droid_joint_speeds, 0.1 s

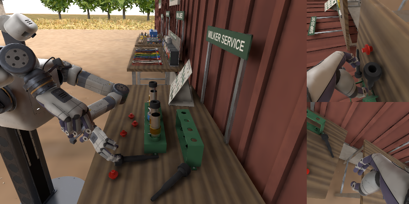R joints 127 67 -96 113 -92 84 -135, 504 -305 335, -1 -1 -100, 100 0 -1, 24, tips 15 27 124, 24 66 125, 6 67 125, -10 40 66, -21 39 59. L joints 68 12 -95 117 5 -90 22, 496 -61 73, 71 37 -60, -46 89 0, 66, tips 15 -6 125, 24 -87 125, 6 -87 125, -10 -40 66, -21 -39 60. Torso joints 588. Base. Camera 797 -680 641, -20 88 -43, 97 22 1

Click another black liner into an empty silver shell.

[0.00, 0.00, 0.00, 0.00, 0.00, 0.00, 0.00, 0.75, 0.000, 0.000, 0.000, 0.000, 0.000, 0.000, 0.000, 0.000, 0.000, 0.000, 0.000, 0.000, 0.000, 0.000, 0.000, -0.13, -0.01, -0.14, -0.13, -0.25, 0.10, 0.08, 0.31, 0.000, 0.000, 0.000, 0.000, 0.000, 0.000, 0.000, 0.000, 0.000, 0.000, 0.000, 0.000, 0.000, 0.000, 0.000, 0.000, 0.000, 0.000, 0.00]
